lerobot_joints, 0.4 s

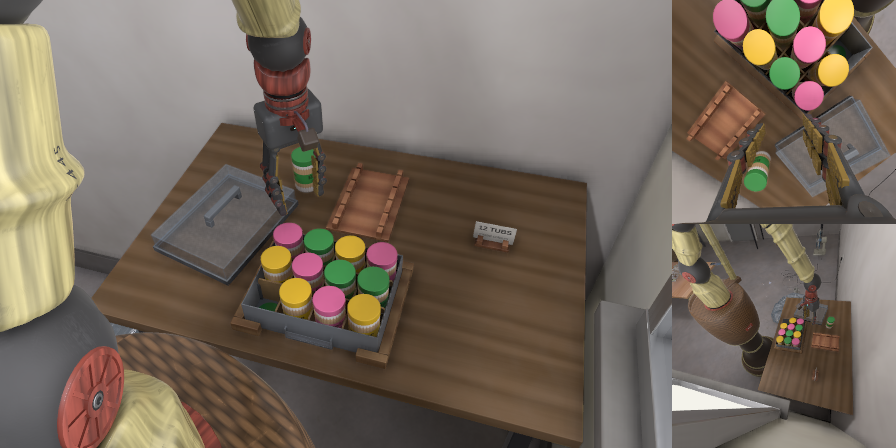R joints -28 26 42 82 0 28 -37, 527 266 120, 0 0 -100, -91 41 0, 61. Torso joints 350. Base. Camera 46 -237 766, 52 45 -72, 63 -78 -4
{"j1.pos": -28.2, "j2.pos": 26.4, "j3.pos": 42.4, "j4.pos": 82.5, "j5.pos": -0.3, "j6.pos": 28.5, "j7.pos": -37.3, "grip.pos": 46, "t1.pos": 349.8, "forward.pos": 0.0, "left.pos": 0.0, "turn_left.pos": 0.0}

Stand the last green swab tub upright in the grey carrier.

{"j1.pos": -29.7, "j2.pos": 38.0, "j3.pos": 35.3, "j4.pos": 68.5, "j5.pos": -0.1, "j6.pos": 37.4, "j7.pos": -36.0, "grip.pos": 46, "t1.pos": 349.7, "forward.pos": 0.2, "left.pos": 0.1, "turn_left.pos": 0.0}
